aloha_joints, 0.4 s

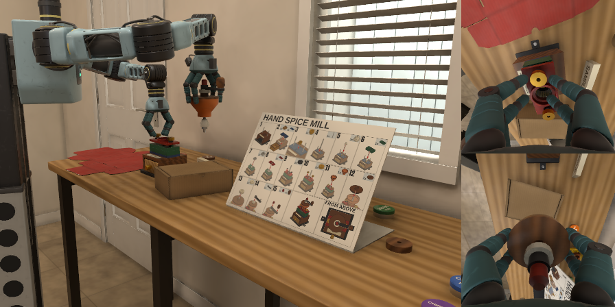R joints 92 40 -79 96 -87 102 -147, 490 -157 302, 0 0 -100, 92 39 0, 76, tips 19 -45 131, 19 47 131, -19 47 131, -19 -45 131. L joints 71 49 -84 121 -104 85 81, 389 123 154, 1 -8 -100, 99 16 0, 30, tips 19 23 131, 19 -23 131, -19 -23 131, -19 22 131. Torso joints 819. Base. Camera 148 -1403 406, 32 92 -21, 95 -33 1
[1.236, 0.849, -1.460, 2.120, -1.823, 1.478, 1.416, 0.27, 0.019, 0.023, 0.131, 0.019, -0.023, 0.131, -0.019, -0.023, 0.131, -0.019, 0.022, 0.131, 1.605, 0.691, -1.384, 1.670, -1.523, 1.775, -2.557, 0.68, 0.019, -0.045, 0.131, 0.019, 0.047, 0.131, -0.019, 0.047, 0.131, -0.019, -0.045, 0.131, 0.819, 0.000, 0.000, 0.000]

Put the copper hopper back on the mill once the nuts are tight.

[1.177, 0.841, -1.398, 2.119, -1.928, 1.552, 2.559, 0.27, 0.019, 0.024, 0.130, 0.019, -0.023, 0.131, -0.019, -0.022, 0.131, -0.019, 0.022, 0.131, 1.607, 0.692, -1.383, 1.672, -1.523, 1.776, -2.556, 0.55, 0.018, -0.017, 0.128, 0.027, 0.005, 0.122, -0.011, 0.004, 0.122, -0.016, -0.005, 0.122, 0.819, 0.000, 0.000, 0.000]
